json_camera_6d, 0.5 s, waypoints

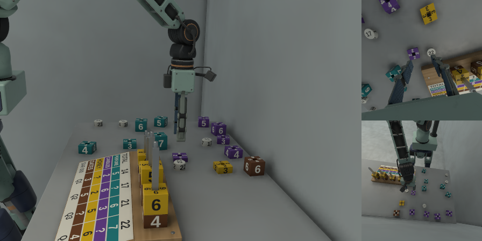R -4 30 968, -4 96 27, 13 28 -95, 58. Base. Camera 1197, 4 -96 -27
{"arm": {"position": [-0.004, 0.030, 0.968], "rotation": [0.990, 0.005, 0.140, 0.133, 0.276, -0.952], "gripper": 0.058}, "base": [0.000, 0.000, 0.000]}

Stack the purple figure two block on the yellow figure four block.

{"arm": {"position": [0.000, 0.040, 1.003], "rotation": [0.990, -0.001, 0.139, 0.133, 0.277, -0.951], "gripper": 0.058}, "base": [0.000, 0.000, 0.000]}
